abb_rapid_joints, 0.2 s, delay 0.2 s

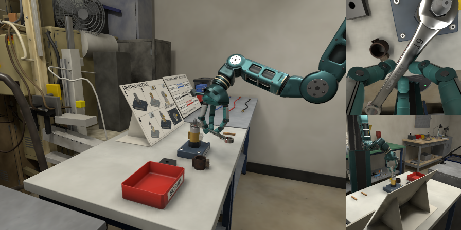R joints -7 14 97 39 -87 122, 483 126 129, 5 7 -100, -33 -94 -9, 22, tips 0 -23 156, 15 9 153, -15 9 154. Torso joints 845. Base. Camera 46 781 369, 68 -70 -24, -72 -70 0
MoveAbsJ [-6.8,13.6,96.6,38.9,-86.5,121.9], vmax, fine, tool0;
g_MoveTo 21.8;
Set_thumb [0.0,-22.7,155.7];
Set_index [15.4,8.9,152.9];
Set_middle [-14.8,8.5,153.5];
Set_torso [844.7];
Set_base [0.0,0.0,0.0];

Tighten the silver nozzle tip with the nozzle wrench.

MoveAbsJ [-12.8,13.3,96.8,29.8,-75.2,137.2], vmax, fine, tool0;
g_MoveTo 6.9;
Set_thumb [0.0,-12.4,152.1];
Set_index [13.4,8.3,152.0];
Set_middle [-9.5,5.6,152.5];
